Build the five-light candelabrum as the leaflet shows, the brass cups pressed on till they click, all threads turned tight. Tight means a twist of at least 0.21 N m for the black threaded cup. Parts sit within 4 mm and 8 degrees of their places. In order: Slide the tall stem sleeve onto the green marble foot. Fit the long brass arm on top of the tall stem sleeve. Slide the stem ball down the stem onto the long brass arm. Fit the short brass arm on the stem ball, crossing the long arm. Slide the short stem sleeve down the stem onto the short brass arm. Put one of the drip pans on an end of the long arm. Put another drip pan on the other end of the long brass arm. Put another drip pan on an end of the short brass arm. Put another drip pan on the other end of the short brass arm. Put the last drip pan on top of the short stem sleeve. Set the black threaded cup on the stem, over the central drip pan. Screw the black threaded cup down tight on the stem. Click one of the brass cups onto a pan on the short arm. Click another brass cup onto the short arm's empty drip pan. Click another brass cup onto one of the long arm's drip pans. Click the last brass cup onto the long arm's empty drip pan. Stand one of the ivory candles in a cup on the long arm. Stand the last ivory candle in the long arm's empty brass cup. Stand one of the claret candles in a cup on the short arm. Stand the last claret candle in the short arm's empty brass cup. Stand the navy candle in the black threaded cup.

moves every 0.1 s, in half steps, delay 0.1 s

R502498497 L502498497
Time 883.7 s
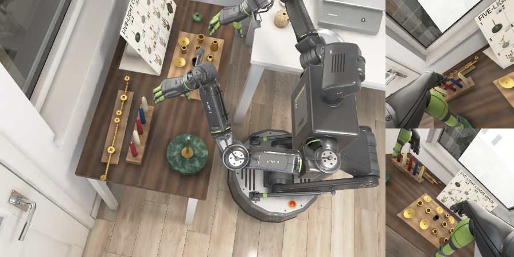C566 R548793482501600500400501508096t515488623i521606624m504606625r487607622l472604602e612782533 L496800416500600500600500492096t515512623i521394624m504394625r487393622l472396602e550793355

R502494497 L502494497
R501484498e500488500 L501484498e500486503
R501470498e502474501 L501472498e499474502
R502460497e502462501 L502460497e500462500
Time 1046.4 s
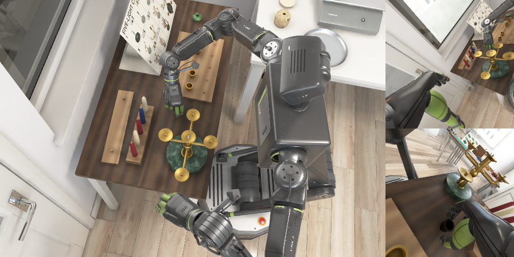C566 R501853431500600500518500402046t515516625i524577625m507577625r490540566l479539560e552794499 L505762302500600501576500435096t515512623i521394624m504394625r487393622l472396602e566762249

Rt500512500i500488500m500489500
Rt500511500i500492500m500489500
Rt500504500i500494500m500495500
Rt500503498i499498499m500499499
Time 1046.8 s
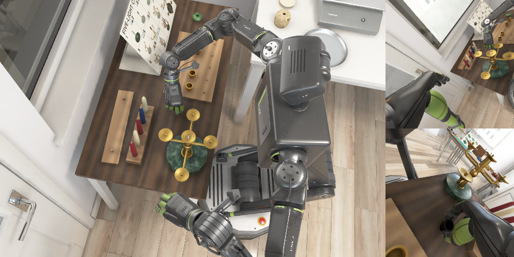C566 R501853431500600500518500402025t515526625i524566626m507567626r490540566l479539560e552794499 L505762301500600501576500435096t515512623i521394624m504394625r487393622l472396602e566762249

Rt501511496i499495498m499496498r500500498l500500498
Rt502519494i499492497m499493497r500500497l501500497
R503492500t502519495m499492497r500500497
R503468500i498490498m500491497r500500497l501501497
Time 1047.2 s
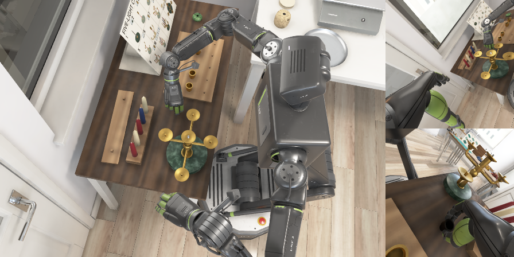C566 R501853431500600500518500402022t515529624i524565625m506567625r490540563l479539557e552794499 L505762302500600501576500435096t515512623i521394624m504394625r487393622l472396602e566762249

R503440500500498500500r500500497
R504414495500488500500i498489497r500500497l500500498
R505398486500478500500r500500497l500500498
R508394469500474500500
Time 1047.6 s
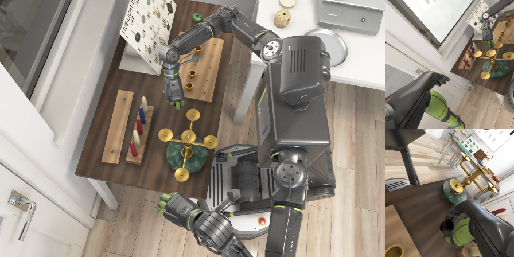C566 R501836430499600500526500404022t515528624i524565626m506566625r490540560l479540554e549789499 L505762302500600500576500435096t515512623i521394624m504394625r487393622l472396602e566762249

R513402452500474500500t501519494r500501497l500501498
R515412436501474498500
R519420424501474498500
R519424420500476500500r499501499l500501499
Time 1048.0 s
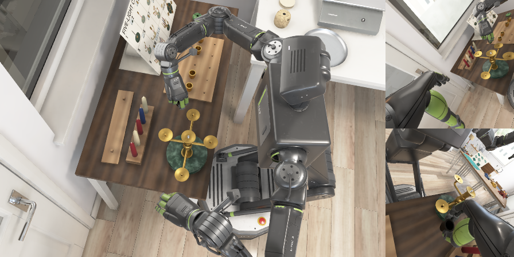C566 R504816417500600500545500411022t514528624i524565625m506566625r490541557l478541552e536786491 L505762302500600500576500435096t515512623i521394624m504394625r487393622l472396602e566762249

R519424420500476500500
R519426420500476500500e433470433
R520430418500476500500t503518494r500501499l500501499e436466425
R522446409498474499500e440472413
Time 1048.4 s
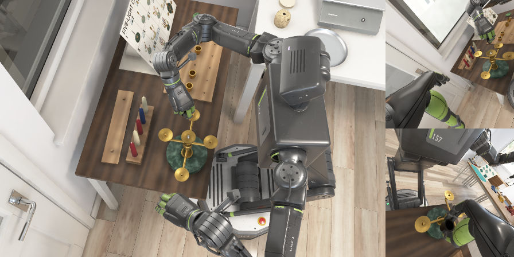C566 R508800398499600501561501421022t514528624i524565625m506566625r490542556l478542551e522780476 L505762301500600501576500435096t515512623i521394624m504394625r487393622l472396602e567762249

R523468405498474499500
R519486417500480500500
R516496437499486502500
R509498467497492500500
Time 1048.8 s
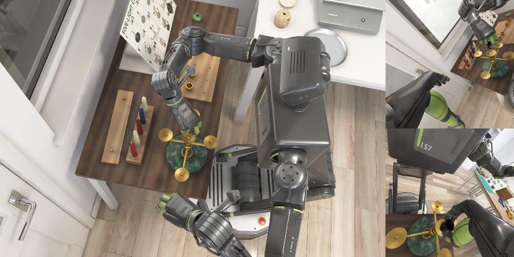C566 R512796380500600501573501431022t516528624i524565625m506566625r490543556l478542551e513777459 L505762301500600501576500435096t515512623i521394624m504394625r487393622l472396602e566762249

hold
R502498504
hold
hold
